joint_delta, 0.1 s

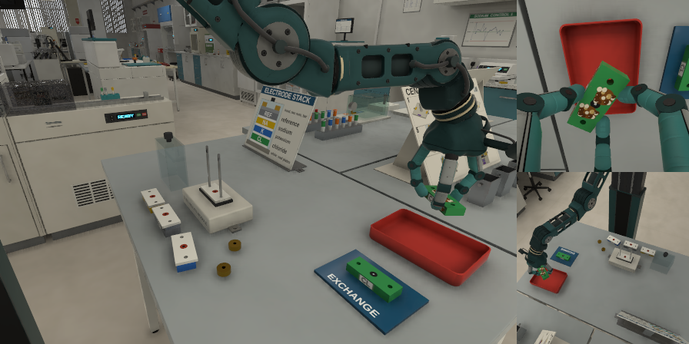R joints 13 39 52 -11 -53 -163, 635 -146 119, 0 0 -100, -89 45 0, 40, tips 0 -32 152, 24 14 151, -23 13 151. Torso joints 835. Base. Camera 108 -418 385, 43 80 -41, 88 -47 0

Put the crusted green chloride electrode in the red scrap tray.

R500496513502492498485t500514496i497491498m502491498 T490 B500500500
